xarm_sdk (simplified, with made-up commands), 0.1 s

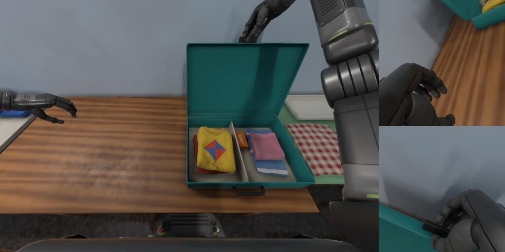R 681 -225 416, -6 34 -94, 100 0 -6, 20, tips 15 30 124, 21 65 125, 4 66 125, -13 66 121, -28 68 109. L 451 506 202, 13 -17 -98, -58 79 -21, 36, tips 15 -21 124, 21 -72 125, 4 -72 125, -13 -73 122, -28 -74 110. Base. Head 0 48. Camera 102 2 589, 62 0 -78, 0 -100 0
right.set_servo_cartesian([681.4, -225.2, 416.3, -176.1, -19.8, 88.8])
right.set_gripper_position(178)
right.move_thumb(15.4, 30.5, 124.1)
right.move_index(20.9, 64.9, 125.4)
right.move_middle(3.8, 66.2, 124.9)
right.move_ring(-12.9, 65.6, 121.2)
right.move_little(-27.9, 67.6, 109.5)
left.set_servo_cartesian([450.9, 506.3, 202.1, -167.9, 0.1, -143.7])
left.set_gripper_position(317)
left.move_thumb(14.8, -21.3, 124.0)
left.move_index(21.2, -72.1, 125.3)
left.move_middle(4.2, -72.1, 125.2)
left.move_ring(-12.9, -72.7, 121.7)
left.move_little(-27.9, -74.4, 109.5)
base.move(0.0, 0.0, 0.0)
head.move(0.0, 48.0)

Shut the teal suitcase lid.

right.set_servo_cartesian([681.5, -225.1, 416.3, -176.1, -19.8, 88.8])
right.set_gripper_position(138)
right.move_thumb(15.4, 32.2, 124.0)
right.move_index(21.0, 62.2, 125.0)
right.move_middle(4.2, 63.8, 124.9)
right.move_ring(-12.5, 61.5, 121.2)
right.move_little(-27.9, 63.9, 109.5)
left.set_servo_cartesian([451.0, 506.3, 202.0, -167.9, 0.0, -143.7])
left.set_gripper_position(318)
left.move_thumb(15.0, -21.7, 124.0)
left.move_index(21.2, -71.7, 125.2)
left.move_middle(4.3, -71.3, 125.2)
left.move_ring(-12.9, -72.2, 121.6)
left.move_little(-27.9, -74.3, 109.5)
base.move(0.1, 0.0, 0.0)
